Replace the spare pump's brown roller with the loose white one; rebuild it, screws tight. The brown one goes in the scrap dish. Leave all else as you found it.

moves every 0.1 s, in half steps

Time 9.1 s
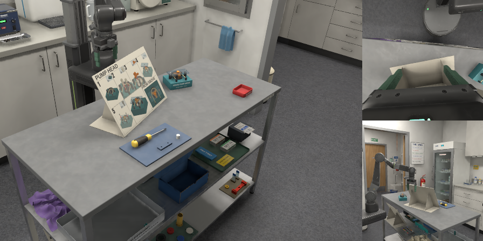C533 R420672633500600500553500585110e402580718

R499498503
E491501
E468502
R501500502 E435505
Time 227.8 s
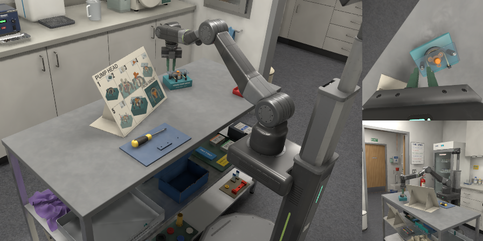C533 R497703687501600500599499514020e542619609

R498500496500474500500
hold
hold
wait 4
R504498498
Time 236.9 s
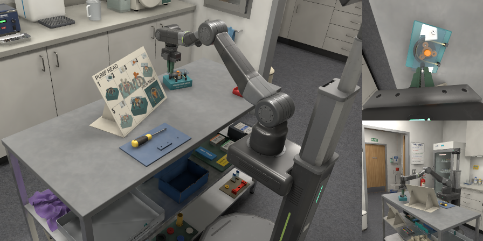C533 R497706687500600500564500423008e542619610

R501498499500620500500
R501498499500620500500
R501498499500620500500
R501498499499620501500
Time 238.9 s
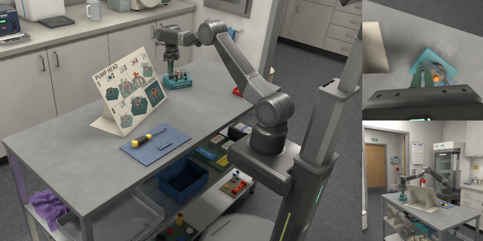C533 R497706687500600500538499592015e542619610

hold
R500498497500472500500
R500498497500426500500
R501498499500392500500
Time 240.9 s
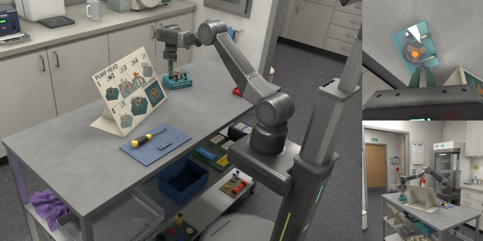C533 R497706687500600500528500404014e542620610

R500498497500380500500
R503498497500380500500
R503498497500380500500
R501498499500380500500
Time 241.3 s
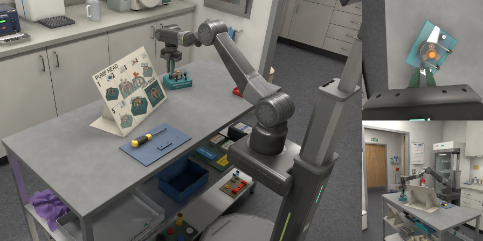C533 R497706686500600500593499462014e542620610

R501498499501380501500
R501498499501406501486
R501498499500454500500
R501500499500488500500
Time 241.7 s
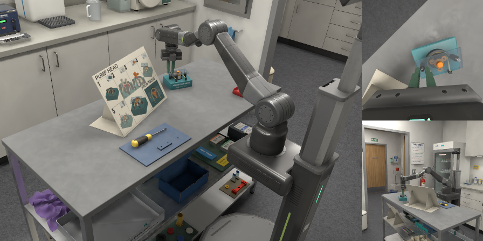C533 R497706686500600500597500526014e542619610

hold
hold
hold
R501498499500526500500
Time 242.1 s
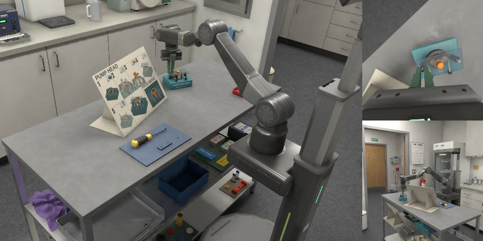C533 R497706686500600500597500526008e542619610

R501498499500574500500
R501498499500608500500
R501498499500620500500
R501498499500620500500
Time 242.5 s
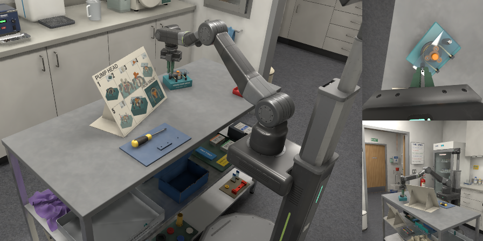C533 R497706686500600500591500458008e542620610

R501498499500620500500
R501498499500620500500
R501498499500620500500
R501498499500620500500
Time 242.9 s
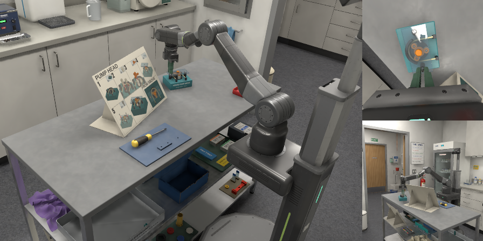C533 R497706687500600500525500403008e542620610

R501498499500620500500
R501498499500620500500
R501498499499620501500
R501498499499620501500
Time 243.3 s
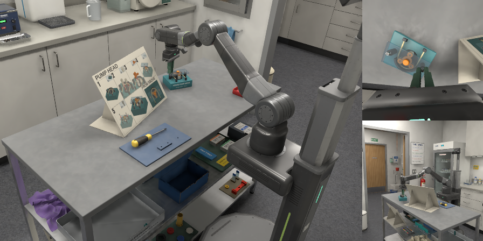C533 R497706687500600500449500414008e542620610

R501498499500620500500
R501498499500620500500
R501498499500620500500
R500498497500622500500
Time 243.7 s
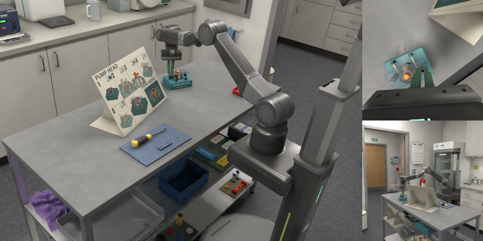C533 R497706687500600500401500486008e542620610

R500498497500622500500
R500498497501620501500
R501498499501620501500
R501498499500620500500
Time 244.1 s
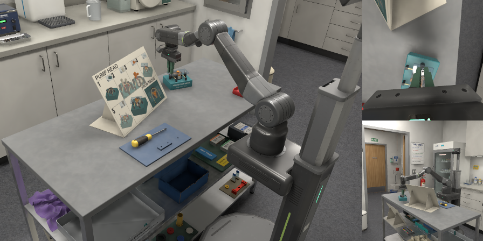C533 R497706687500600500435500576008e542619610

R501498499500620500500
R500498497500620500500
R500498497501620501500
R500498497501594501500
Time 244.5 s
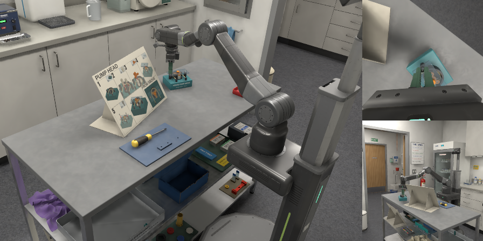C533 R497706687500600500508500600008e542620610

R501498499500546500500
hold
hold
R501498499500500500510
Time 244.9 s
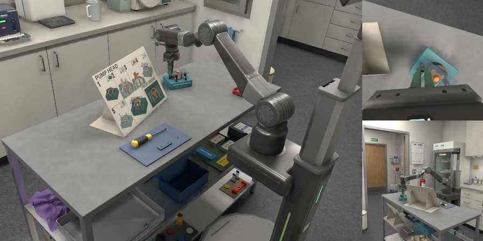C533 R497706687500600500538500592008e542620610

R501498499501500501506
hold
R500498497500500500500
R500498497500492500500
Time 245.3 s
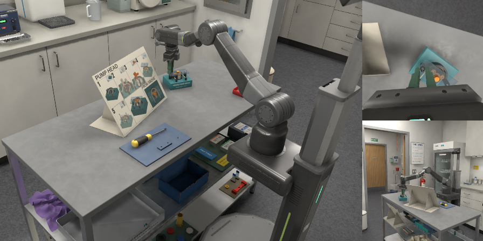C533 R497706686500600501538499592014e542619610

R501498499500450500500
R501498499500406500500
R501498499500384500500
R501498499500380500500
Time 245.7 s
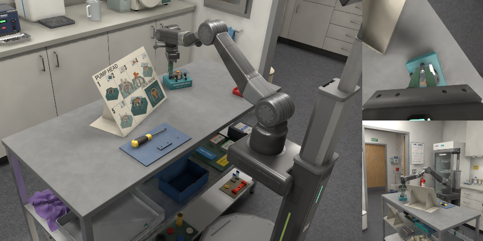C533 R497706687500600500482499598014e542619610

R501498499500380500500
R501498499500380500500
R501498499500380500500
R501498499500380500500
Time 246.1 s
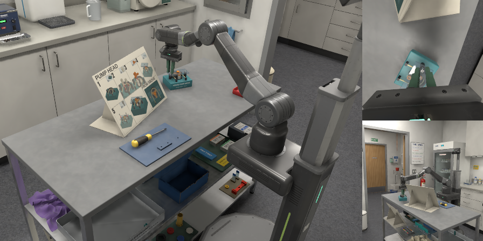C533 R497706687499600500407500537014e542619610

R500498497501380499500
R501498496501380499500
R501498496500380500500
R501498499500380500500
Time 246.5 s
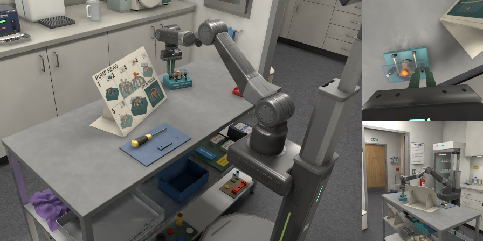C533 R497706686500600500413500451014e542619610

R501500499500378500500
R501500499500378500500
R501498499500380500500
R501496499500380500500
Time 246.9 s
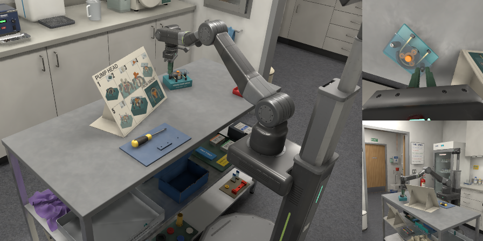C533 R497706687500600500484500401014e542620610

R501498499501380499500
R501498499501380499500
R500498497500380500500
R501498499500380500500
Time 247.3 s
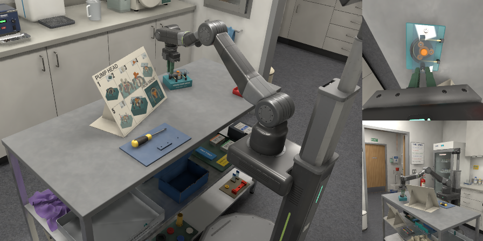C533 R497706687500600500567500426014e542620610

R503500497500380500500
R503498497500380500500
R501498499500380500500
R501498499500388500486
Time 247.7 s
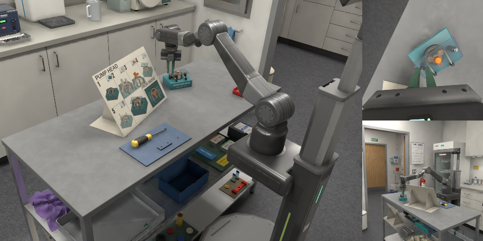C533 R497706687501600500600499505014e542620610

R501498499500430500500
R501498499501474501500
hold
hold
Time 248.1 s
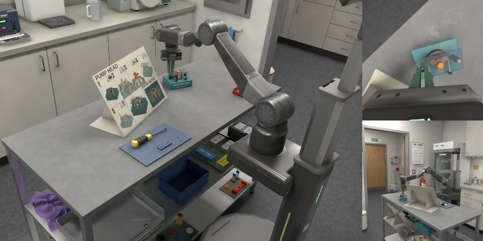C533 R497706686500600500597500526008e542619610

hold
R501498499500508500500
R501498499500550500500
R501498499500594500500
R501498499500616500500
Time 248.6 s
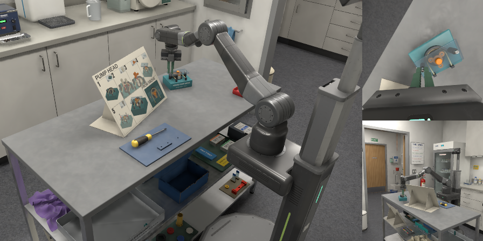C533 R497706686500600500600500501008e542620610

R501498499500620500500
R501498499500620500500
R501498499500620500500
R501498499500620500500
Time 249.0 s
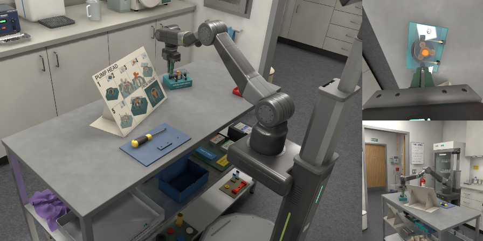C533 R497706687500600500555500417008e542620610

R501498499500620500500
R501498499500620500500
R501498499501620501500
R501498499501620501500
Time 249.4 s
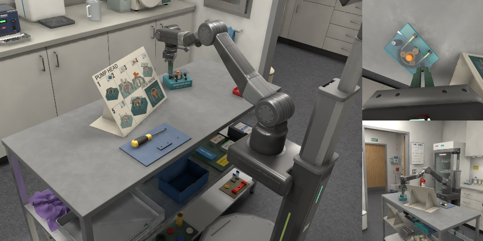C533 R497706687500600500480500402008e542620610

R501498499500620500500
R501498499499620501500
R501498499499620501500
R501498499500620500500
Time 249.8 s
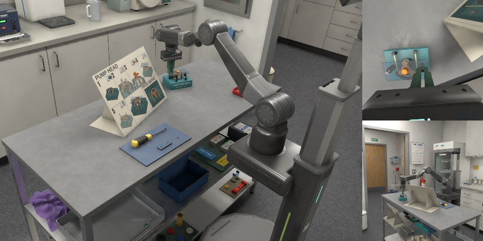C533 R497707687500600500407500464008e542620610

R501498499500622500500
R500498497500622500500
R500498497501620501500
R500498497501620501500
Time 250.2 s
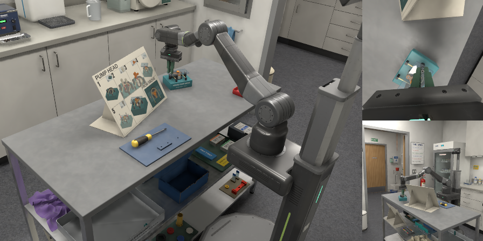C533 R497707687500600500414500551008e542620610

R501498499500620500500
R501498499499620501500
R501498499500620500500
R501498499501620501500
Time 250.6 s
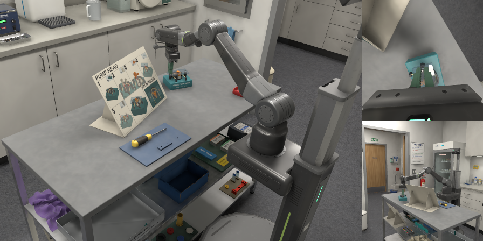C533 R497707687500600500486500599008e542620610

R500498497501612501510
R500498497500570500506
R501498499500526500500
hold
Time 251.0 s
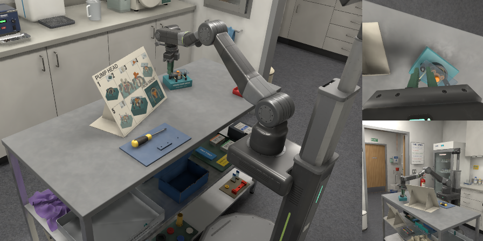C533 R497707687500600500539500592017e542620610

hold
hold
R500498497500492500500
R500498497500450500500
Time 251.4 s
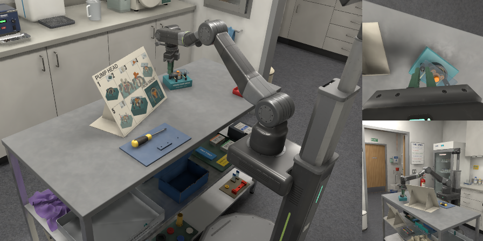C533 R497707687500600500538500592014e542620610

R501498499500406500500
R501498499500384500500
R501498499500380500500
R501498499500380500500
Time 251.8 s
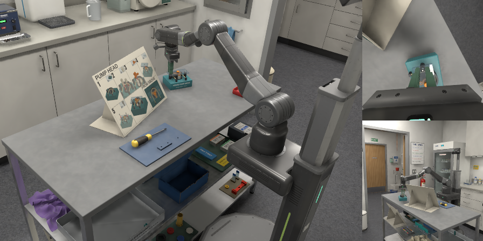C533 R497706687500600500460500592014e542620610

R501498499500380500500
R501498499500380500500
R500498497500380500500
R500498497500378500500
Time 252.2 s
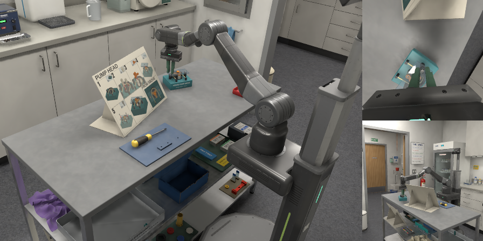C533 R497706687500600500404500527014e542620610

R501498499500378500500
R503498497500380500500
R503500497500380500500
R501498499501380501500
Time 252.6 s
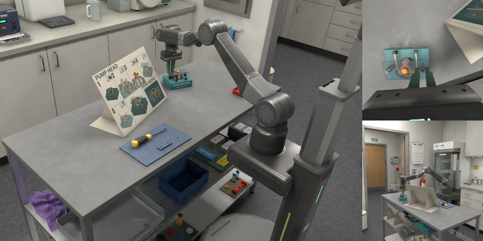C533 R497707686500600500419500441014e542620610

R501498499501380501500
R501498499501380499500
R501498499501380499500
R500498497500380500500
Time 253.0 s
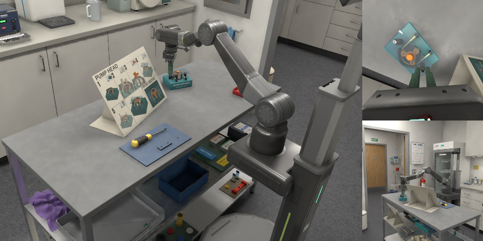C533 R497707687500600500484500401014e542620610

R501498499500380500500
R501498499500380500500
R501498499500380500500
R501498499500380500500
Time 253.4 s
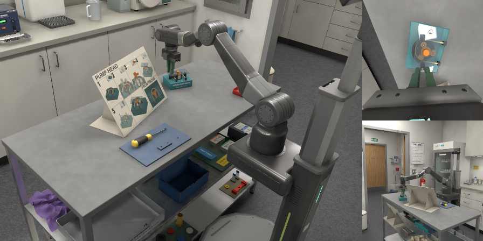C533 R497706687500600500567500426014e542620610

R503498497501380501500
R501498496501380501500
R501498499501388499500
R500500500501428499500
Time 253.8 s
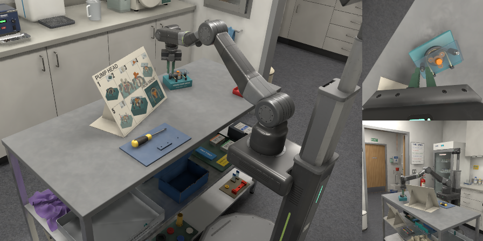C533 R497706686500600500599500515014e542620610

hold
hold
hold
R501498499500500500486
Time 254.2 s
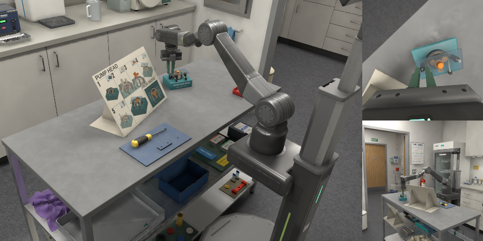C533 R497707687500600500597499526014e542620610

hold
hold
hold
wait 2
R500498497500526500500
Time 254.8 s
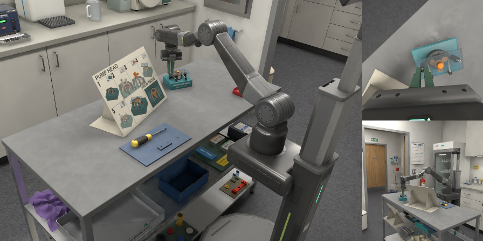C533 R497707687501600500597499526008e542620610

R500498497500574500500
R500498497501608501500
R501498499501618501500
R501498499499620501500
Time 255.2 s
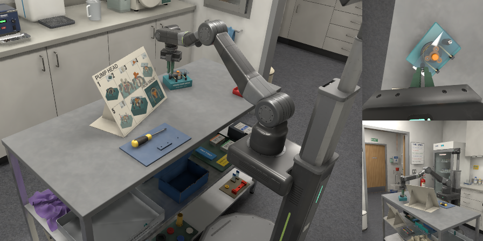C533 R497707687500600501595500469008e542620610

R501498499499620501500
R500498497500620500500
R500498497500620500500
R500498497500620500500
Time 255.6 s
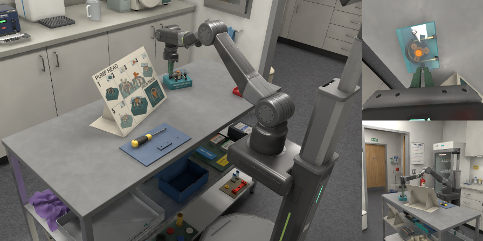C533 R497707687500600500536500407008e542620610

R500498497500622500500
R500498497500622500500
R500498497501620501500
R501498499501620501500
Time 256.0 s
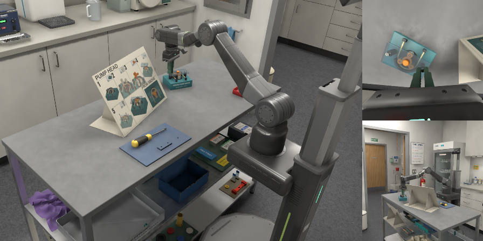C533 R497707687500600500440500420008e542620610

R501498499499620501500
R501498499499620501500
R501498499500620500500
R501498499500620500500
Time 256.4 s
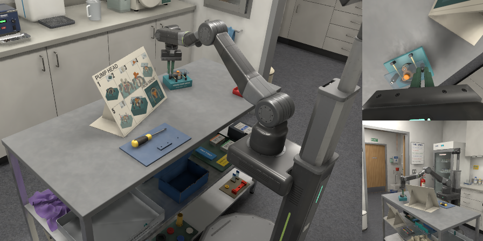C533 R497707686500600500400500497008e542620610

R501498499501620501500
R501498499501620501500
R501498499500620500500
R501498499500620500500
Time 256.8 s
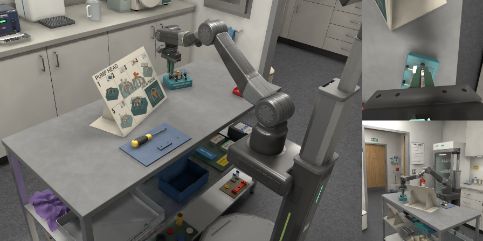C533 R497707687500600500435500576008e542620610

R501498499500620500500
R501498499500620500500
R501498499501620501500
R501498499501594501510
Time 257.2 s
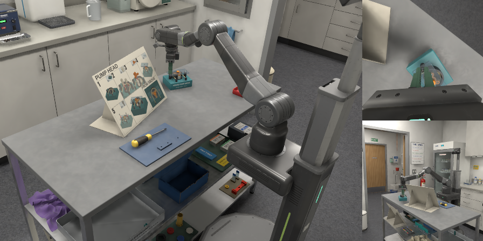C533 R497707687500600500519500598008e542620610

R501498499500546500506
R501498499500512500500
hold
R503498497500500500500
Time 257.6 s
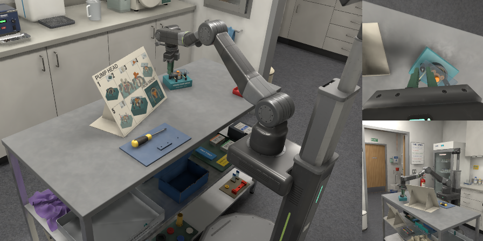C533 R497707687500600500538500592013e542620610

hold
R500498497500474500500
R500498497500426500500
R501498499500392500500
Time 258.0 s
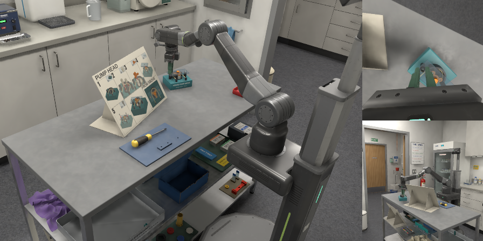C533 R497707686500600500515500599014e542620610

R501498499500380500500
R501498499500380500500
R500498497500380500500
R501498499500380500500
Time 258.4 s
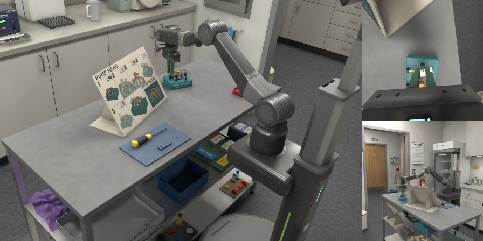C533 R497707687500600500441500581014e542620610

R501498499500380500500
R501500499500380500500
R501498499500378500500
R501498499500378500500
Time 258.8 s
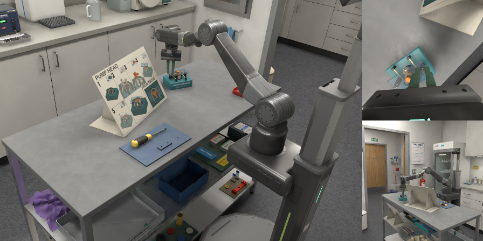C533 R497707687500600500400500493014e542620610

R501498499500380500500
R500498497500380500500
R500498497500380500500
R503498497500380500500
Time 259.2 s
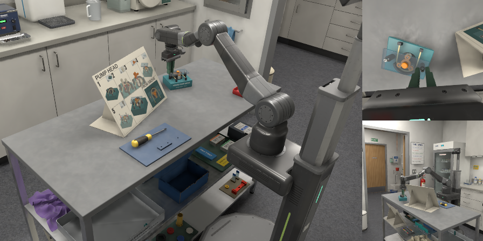C533 R497707687500600500443500418014e542620610

R503498497501380501500
R501498499501380501500
R501498499501380499500
R501500499501380499500
